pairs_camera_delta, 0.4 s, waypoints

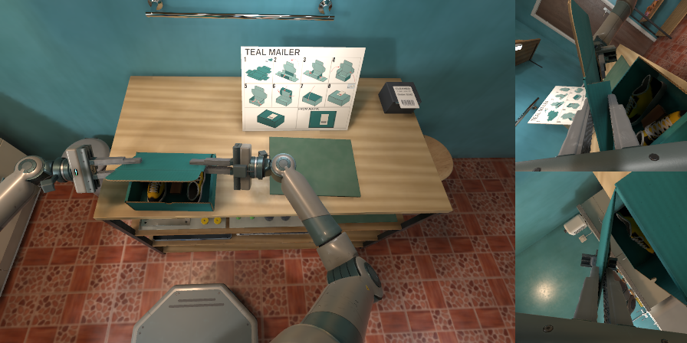R -184 -19 755, -100 -4 9, -1 94 35, 8. L -349 -15 747, 98 -6 19, -1 93 36, 23. Base. Camera 830, 4 -45 -89

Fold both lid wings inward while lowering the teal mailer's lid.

R: position x=+0 y=+0 z=+0 rotation rx=+0.2 ry=-0.7 rz=-0.3 grip=-8 | L: position x=+0 y=+0 z=+0 rotation rx=+0.0 ry=+0.0 rz=-0.4 grip=-22 | base forward=+0 left=+1 turn_left=+0.0
